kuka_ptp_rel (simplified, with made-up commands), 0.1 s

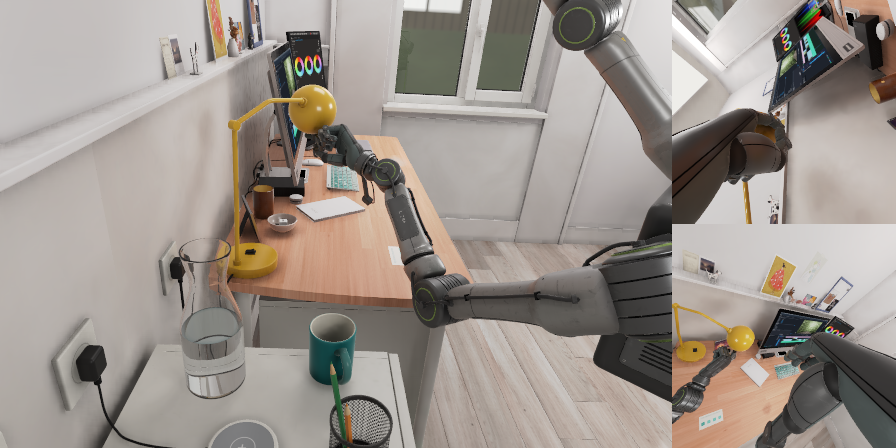R joints 130 20 24 15 -116 14, 688 -107 698, 0 0 -100, 100 0 0, 114, tips 18 -13 147, 25 124 148, 5 125 149, -15 125 145, -33 123 122. L joints 55 -7 79 -49 -37 -35, 917 123 305, 73 68 2, -63 69 -37, 0, tips 39 -93 113, 34 -133 143, 7 -48 76, -12 -45 70, -26 -45 65. Torso joints 543. Camera 64 897 629, 62 -66 -43, -71 -70 5

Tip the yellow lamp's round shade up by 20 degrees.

R: PTP_REL {A1 0.07, A2 -0.02, A3 -0.26, A4 -0.02, A5 0.17, A6 -0.04}
L: PTP_REL {A1 -0.27, A2 -0.28, A3 -0.12, A4 -1.53, A5 -2.90, A6 4.32}
L: SET_index({index_x 0.9, index_y 0.1, index_z 0.6})
